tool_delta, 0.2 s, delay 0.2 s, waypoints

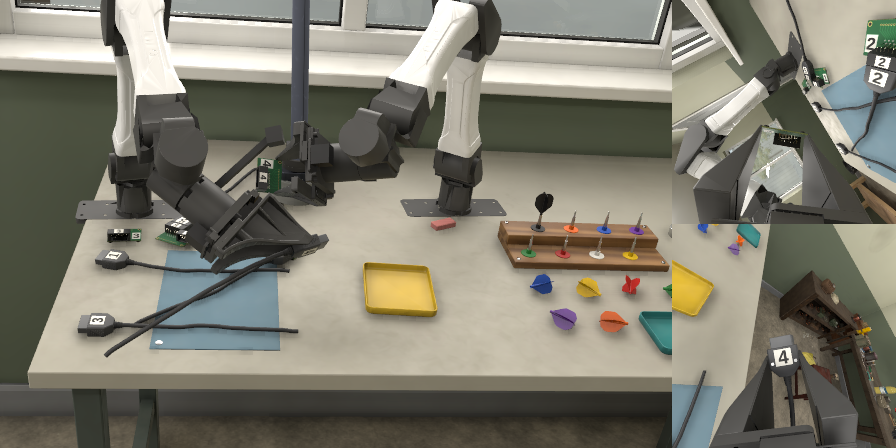R -4 515 874, 82 47 -33, 19 -76 -62, 36. L -40 543 1118, -92 29 27, 4 75 -66, 54. Camera 1500, 4 49 87, 100 -8 0

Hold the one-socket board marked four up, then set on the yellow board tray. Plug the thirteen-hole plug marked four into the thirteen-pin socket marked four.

R504482453475506479490 L481502481507485471490
